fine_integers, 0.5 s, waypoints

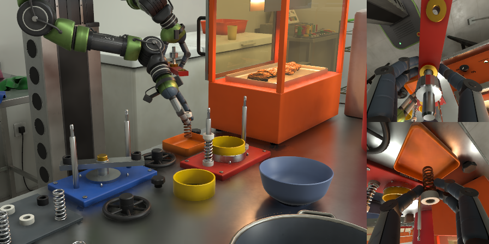R 413 65 97, 36 33 -87, -66 75 1, 16, tips 0 -16 145, 12 19 146, -12 17 146. L 209 229 213, 0 0 -100, 49 87 0, 29, tips 0 25 145, 12 -22 146, -12 -22 146. Base. Camera 1282 -932 488, -63 72 -29, 75 66 0
41258,6471,9693,-9392,24861,2546,1641,0,-1560,14521,1152,1915,14649,-1151,1668,14623,20878,22860,21311,8022,30371,-3,2928,0,2463,14496,1151,-2169,14583,-1152,-2181,14606,0,0,0

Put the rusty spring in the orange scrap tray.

41581,6656,6334,-9436,25076,2580,227,0,-960,14321,1152,1315,14449,-1151,1168,14423,20959,22907,21453,8044,30432,75,1444,0,-881,13040,1152,798,13193,-1152,747,13246,53,-45,1
